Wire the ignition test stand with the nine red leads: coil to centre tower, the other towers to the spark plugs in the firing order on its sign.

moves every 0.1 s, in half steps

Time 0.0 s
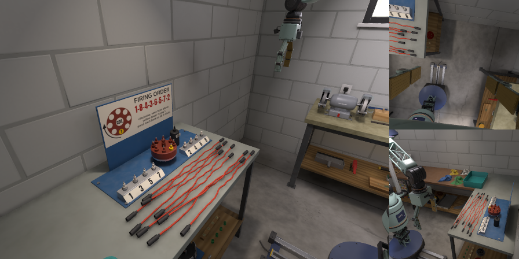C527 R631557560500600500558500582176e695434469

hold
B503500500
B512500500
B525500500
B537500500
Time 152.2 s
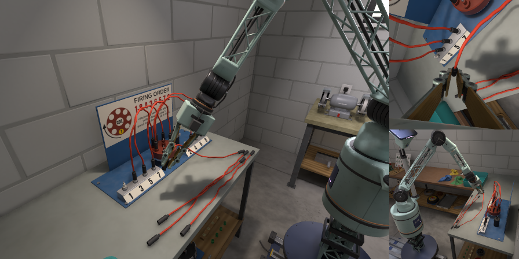C527 R477619414450584480586551503015e586450431

R532480579547476503500
R532480577548476500500
R534484576547476499500
R531480578548476500500
R534488580548476498500
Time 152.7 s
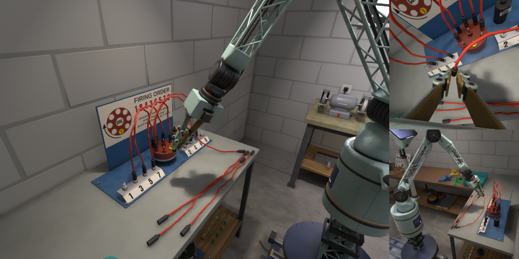C527 R485612435450587503579543544015e595442432

R528486582548476498500
R508482583547476499500
R510510583548476493500
R476514577547476496500
R452528566543482496500
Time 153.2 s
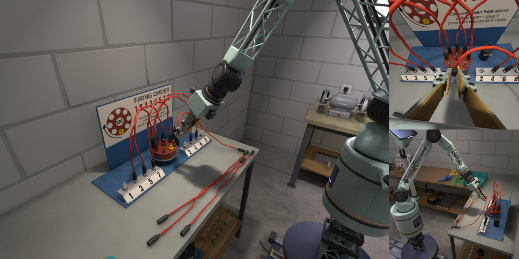C527 R485611458449581528563513577015e594442434

R438530551534486497500
R438528540524490501500
R444522535515496502500
R454514529508500505500
R462510526
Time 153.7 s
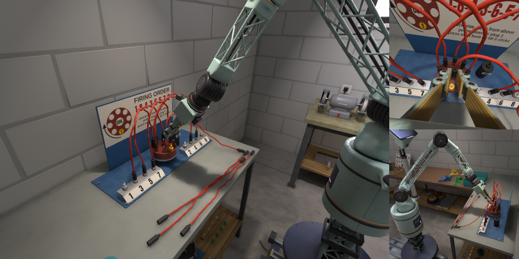C527 R472617468448577537558500581015e582453435

R472506520
R480504513
R488502508
hold
hold
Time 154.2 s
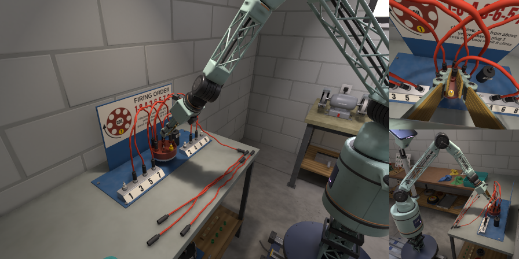C527 R467618471447576537558501581015e579456437

hold
hold
R500504500505500504500
R502506499509500506500
R501508497
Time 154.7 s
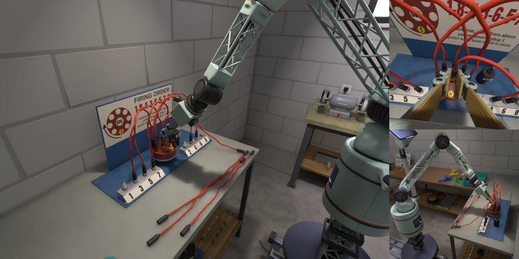C527 R468618471445573540558500581015e578457436

R501510497504500502500
R500514500
R500518500
R500516500
R499514498
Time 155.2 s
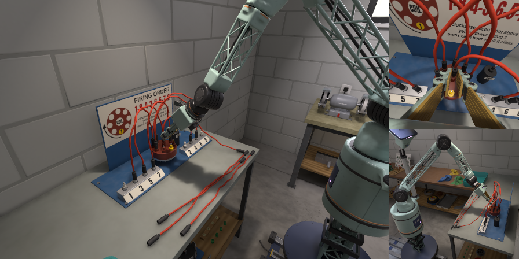C527 R467622471444573540558499581015e576460435

R500508500
R500504500
hold
hold
hold
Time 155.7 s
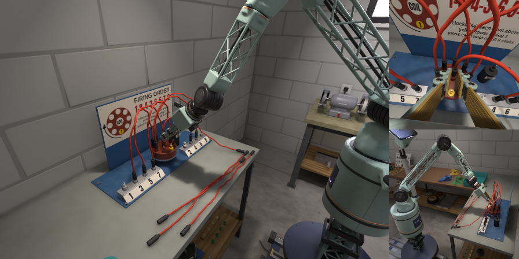C527 R467623471444573540558500581015e575461435

R500512500
R500524500
R500530500
R500530500
R500534500
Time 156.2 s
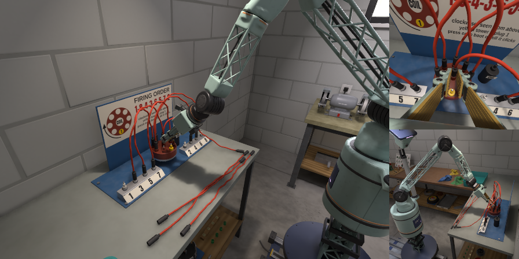C527 R467626471443571541558500581015e573463435

R499536503
hold
R501528502
R500516500
R503502501
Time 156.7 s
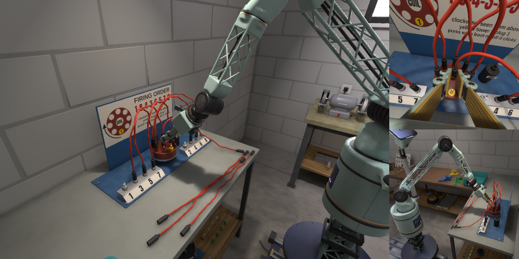C527 R467627471443571541558499581015e572463435

R503496501
R503492501
R502492499
hold
R502496499
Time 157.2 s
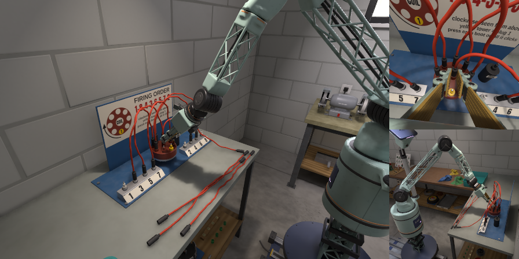C527 R467626471445573540558499581015e573462435

R502502499
R502504499
hold
hold
hold
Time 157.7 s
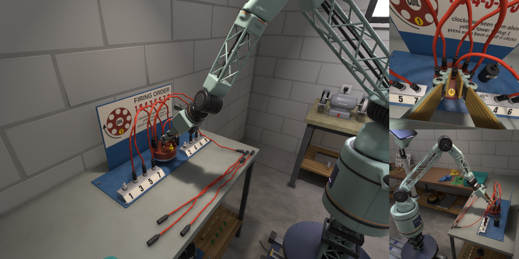C527 R467626471443572540558500581015e573463435

hold
hold
hold
R500500500500500500500
hold
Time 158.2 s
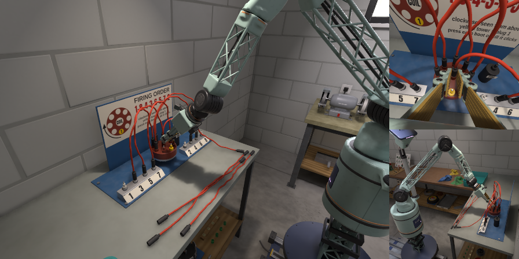C527 R467626471446574541559498581015e573463435

hold
hold
hold
hold
hold
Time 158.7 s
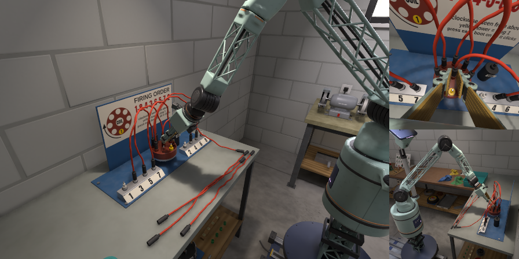C527 R467626471447574541560498580015e573463435

hold
R499500503501500497511
R498500501
hold
hold
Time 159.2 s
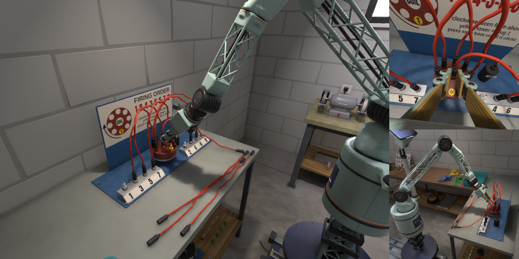C527 R467626471446573541559498581015e573463435

hold
hold
hold
hold
R502498499
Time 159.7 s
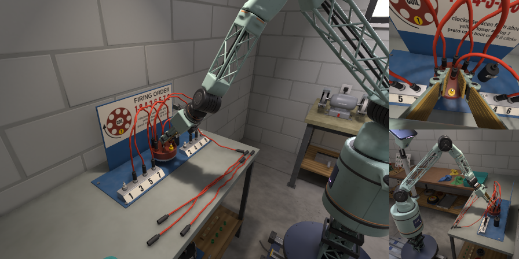C527 R467626471446573541559498581026e573463435

R512484492499498503500
R525462484
R542442473497496502500
R552434467493492497500
R570436460485484491500
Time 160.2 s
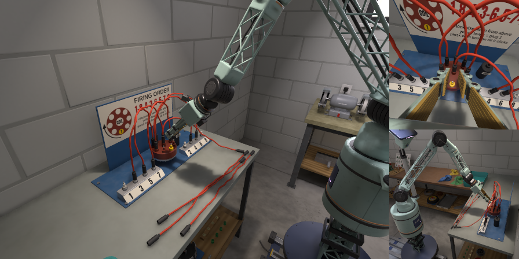C527 R477613464443574535554502584026e584452433

R581446453474478486500
R582472472473478484500
R572500497475484480500
R561520513477488479500
R560520516480488480500
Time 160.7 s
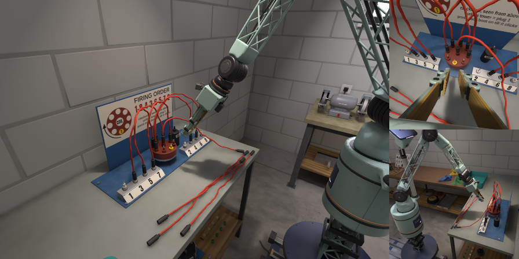C527 R496609461451586511542513590026e601438442

R562528527481490477500
R564536537481490474500
R567540545482490471500
R573542551480488465500
R581548560479486459500
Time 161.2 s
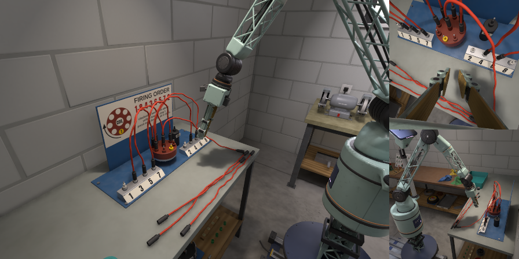C527 R514618471474596491536518591026e602439457

R585552567482486452500
R585550562487484449500
R580548558493482448500
R576548556497482447500
R570546550502482447500
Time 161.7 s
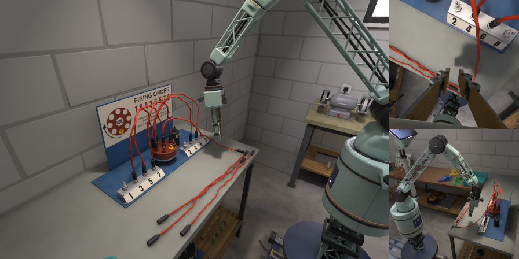C527 R536631487519596481529513595026e589454475

R563544547506482446500
R560542545507484451500
R557540542506488458500
R554534537504494469500
R545530530503498479500
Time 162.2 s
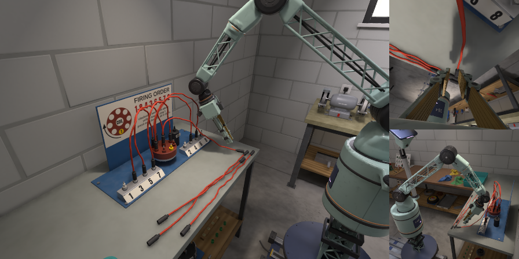C527 R551641498553584486522502597026e573475481

R531520518502500489500
hold
hold
R498500501
hold
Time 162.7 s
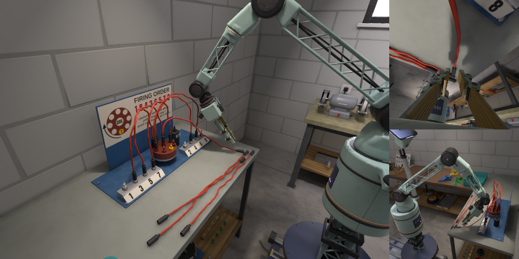C527 R554642499556582487522500597026e571478483

hold
R520510494501500497500
R539520490500500496500
R545528488498498494500
R541528490498498494500
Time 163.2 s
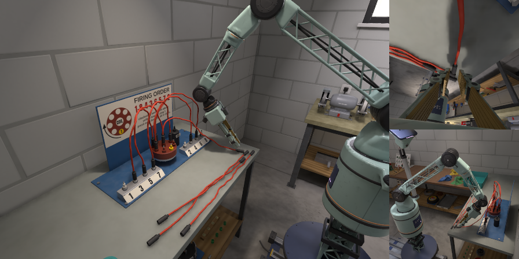C527 R560646497558580487522500598026e571479484

R533532493
R527530494
R517526496
R508522497
R503516498
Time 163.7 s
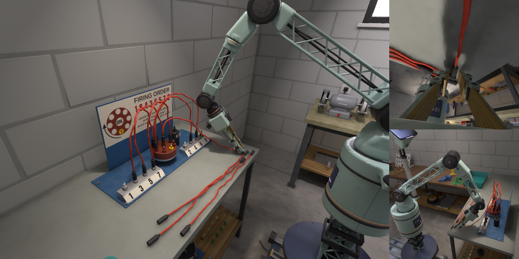C527 R567654496560579487522500598026e569483485

R502508499500500500473
R500502500
hold
hold
hold
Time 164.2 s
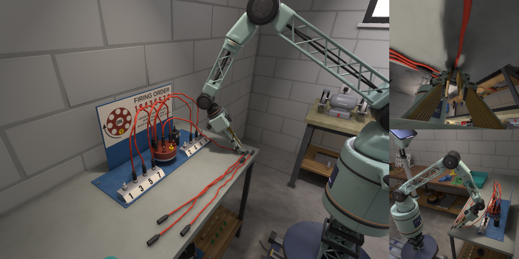C527 R567655496560579487522500598016e568484485

hold
hold
hold
hold
hold
R500476500501500502500
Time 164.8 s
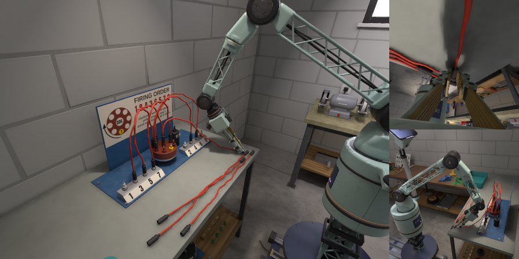C527 R567655496560579487522500598015e568484485

R500446500500500504500
R503420501501504509500
R504410502500510512500
R505404504501516516500
R503400508498518520500
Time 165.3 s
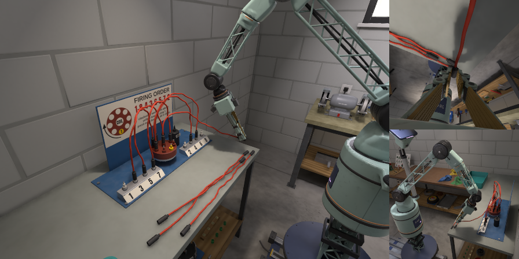C527 R567634496550585485528501596015e584463482

R500402512499520524500
R495406515503522527500
R492408517505522530500
R482408521506522532500
R478408526508522535500
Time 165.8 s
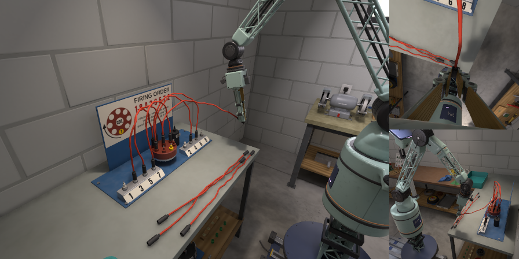C527 R565606501517597482547508588015e614437478

R468408532512522537500
R461408539514522541500
R451414546517522541500
R442420551518522543500
R433426552520522542500
